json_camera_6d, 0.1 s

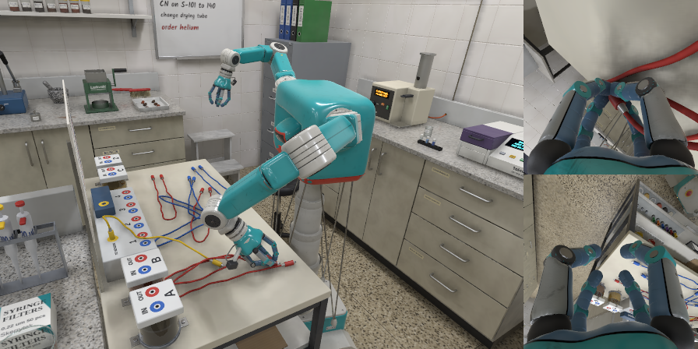R -210 -339 1591, -32 88 35, 24 43 -87, 34, tips 0 -24 124, 24 0 123, 0 24 123, -24 0 123. L 25 240 931, 66 68 33, -72 69 1, 3, tips 0 6 118, 5 0 120, 0 -11 121, -17 0 120. Base. Camera 649, 4 -90 -44
{"right": {"position": [-0.210, -0.339, 1.591], "rotation": [0.916, 0.195, 0.350, 0.240, 0.431, -0.870], "gripper": 0.034, "thumb": [0.000, -0.024, 0.124], "index": [0.024, 0.000, 0.123], "middle": [0.000, 0.024, 0.123], "ring": [-0.024, 0.000, 0.123]}, "left": {"position": [0.025, 0.240, 0.931], "rotation": [0.223, 0.245, -0.944, -0.720, 0.694, 0.010], "gripper": 0.003, "thumb": [0.000, 0.006, 0.118], "index": [0.005, 0.000, 0.120], "middle": [0.000, -0.011, 0.121], "ring": [-0.017, 0.000, 0.120]}, "base": [0.000, 0.000, 0.000]}

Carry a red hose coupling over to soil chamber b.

{"right": {"position": [-0.211, -0.339, 1.590], "rotation": [0.916, 0.195, 0.350, 0.240, 0.432, -0.869], "gripper": 0.034, "thumb": [0.000, -0.024, 0.124], "index": [0.024, 0.000, 0.124], "middle": [0.000, 0.024, 0.123], "ring": [-0.024, 0.000, 0.124]}, "left": {"position": [0.026, 0.238, 0.930], "rotation": [0.226, 0.242, -0.944, -0.722, 0.692, 0.005], "gripper": 0.000, "thumb": [0.000, -0.019, 0.096], "index": [-0.032, 0.000, 0.074], "middle": [0.000, 0.029, 0.076], "ring": [0.025, 0.000, 0.079]}, "base": [0.000, 0.000, 0.000]}
